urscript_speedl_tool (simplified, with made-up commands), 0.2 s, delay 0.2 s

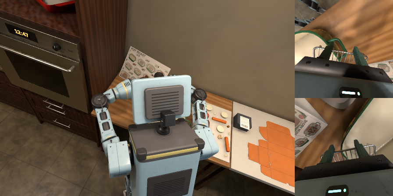R 227 1074 892, 8 100 3, 48 -1 -88, 62. L 88 1073 811, -9 100 -4, -48 -1 88, 61. Base. Camera 2081, 12 77 63, 99 -15 0

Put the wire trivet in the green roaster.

right: speedl(in_tool([0.044, 0.107, 0.014, 0.06, 0.00, -0.75]), a=5)
right: rq_move(115)
left: speedl(in_tool([-0.061, -0.222, 0.006, 0.06, 0.01, -0.76]), a=5)
left: rq_move(116)
set_base([0.000, 0.000, 0.00])
